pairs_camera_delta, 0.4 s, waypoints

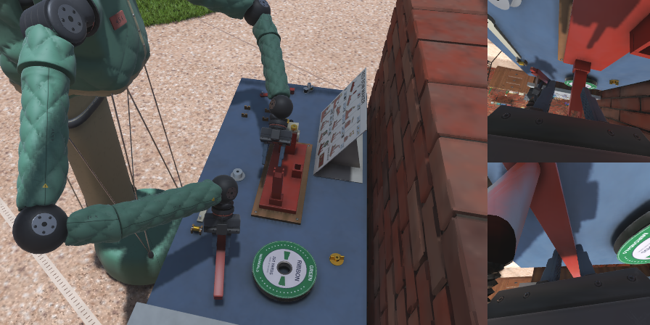R -73 282 1245, -6 96 26, 100 5 4, 28. L 102 0 1419, -17 98 -12, 98 15 -16, 47. Base. Camera 1131, 0 -72 -70

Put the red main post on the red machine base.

R: position x=+29 y=-33 z=-14 rotation rx=+0.3 ry=-22.7 rz=-12.5 grip=-28 | L: position x=-14 y=-113 z=+109 rotation rx=+15.0 ry=+2.5 rz=-2.2 | base forward=+0 left=+0 turn_left=+0.0
